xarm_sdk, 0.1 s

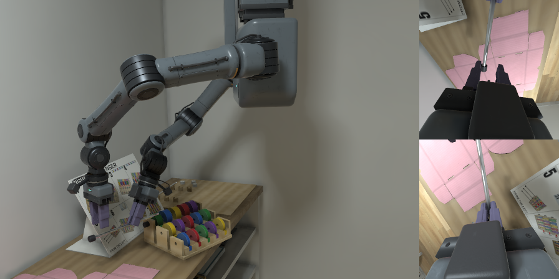R 444 117 140, 35 35 -87, 71 -70 0, 9. L 529 218 184, 0 0 -100, -69 72 0, 36. Base. Camera 205 1434 677, -2 -98 -20, -100 2 -3
right.set_servo_cartesian([444.1, 117.0, 139.5, -180.0, -29.5, 45.2])
right.set_gripper_position(81)
left.set_servo_cartesian([528.5, 218.3, 183.6, -179.9, 0.2, -136.2])
left.set_gripper_position(324)
base.move(0.0, 0.0, 0.0)

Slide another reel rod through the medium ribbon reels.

right.set_servo_cartesian([454.5, 141.5, 123.5, -180.5, -29.5, 44.3])
right.set_gripper_position(0)
left.set_servo_cartesian([528.6, 218.5, 180.1, -179.9, 0.2, -136.2])
base.move(0.1, 0.0, 0.0)
